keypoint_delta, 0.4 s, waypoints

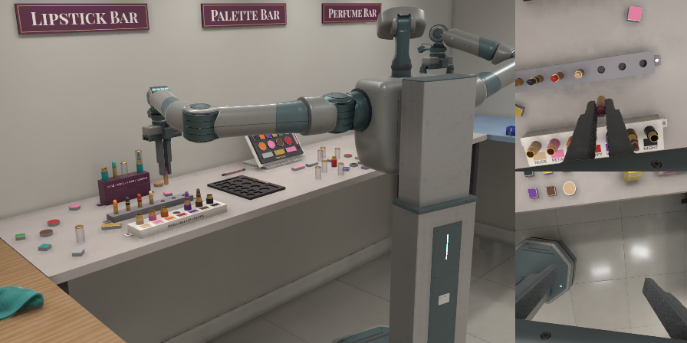R 734 314 2262, 0 100 0, 89 0 45, 128. L -338 478 1814, 0 100 0, 75 0 66, 13. Base. Camera 622, -1 26 97, 100 3 0

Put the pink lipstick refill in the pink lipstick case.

R500500500499500500499500500 L478505328491501489510501507 B500500500
